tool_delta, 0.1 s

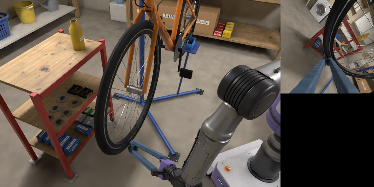R -39 992 678, -53 45 72, 28 -71 65, 0. Camera 1581, 0 66 75, 100 0 0

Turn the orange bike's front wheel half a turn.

R465530535499498500501
